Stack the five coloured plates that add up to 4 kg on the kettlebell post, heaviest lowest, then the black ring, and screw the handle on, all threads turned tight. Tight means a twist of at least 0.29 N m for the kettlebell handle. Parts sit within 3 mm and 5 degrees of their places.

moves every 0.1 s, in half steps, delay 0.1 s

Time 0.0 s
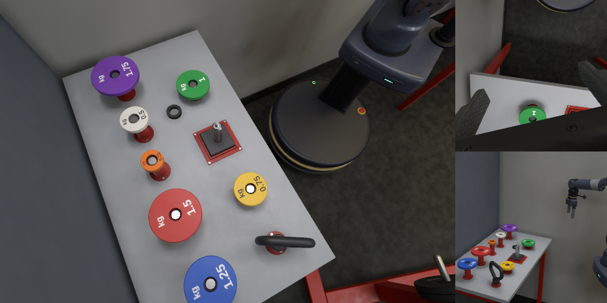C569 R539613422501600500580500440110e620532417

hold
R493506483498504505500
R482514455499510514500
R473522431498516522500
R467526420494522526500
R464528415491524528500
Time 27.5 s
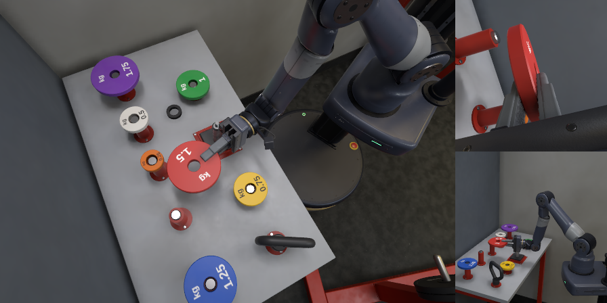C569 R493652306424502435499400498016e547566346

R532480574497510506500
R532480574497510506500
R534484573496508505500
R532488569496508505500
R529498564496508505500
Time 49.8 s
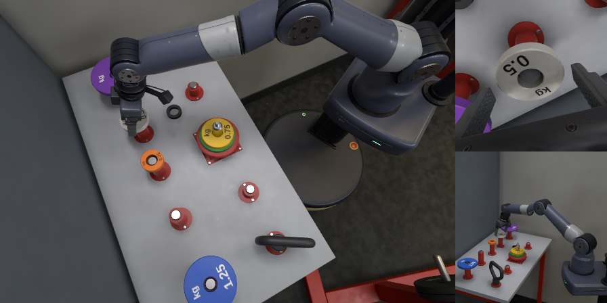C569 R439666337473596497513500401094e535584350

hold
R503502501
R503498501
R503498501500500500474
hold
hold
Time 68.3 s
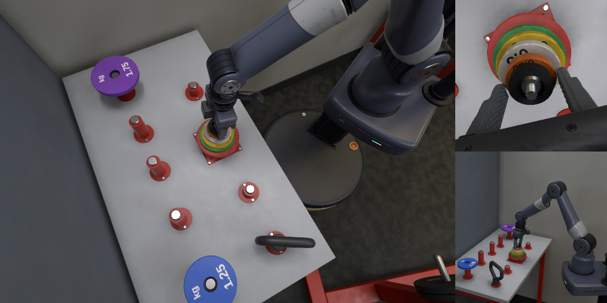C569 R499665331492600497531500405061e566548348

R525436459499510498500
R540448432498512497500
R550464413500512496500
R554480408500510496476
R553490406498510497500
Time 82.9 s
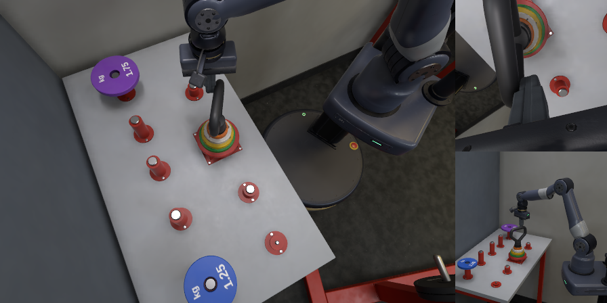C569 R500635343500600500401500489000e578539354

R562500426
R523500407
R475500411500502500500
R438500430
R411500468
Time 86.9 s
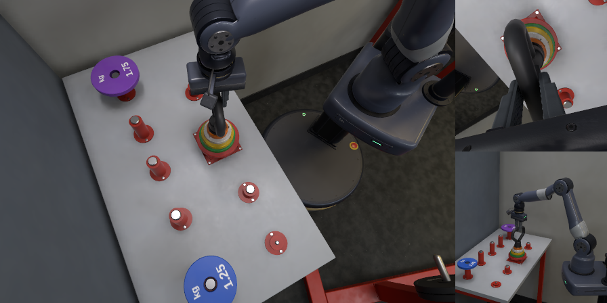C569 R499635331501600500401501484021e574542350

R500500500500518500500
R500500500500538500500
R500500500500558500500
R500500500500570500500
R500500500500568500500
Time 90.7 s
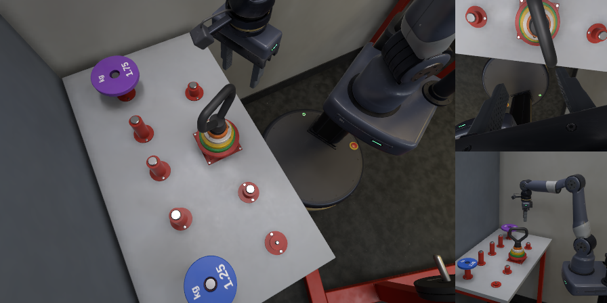C569 R511611334500600500422500562059e592534354

done
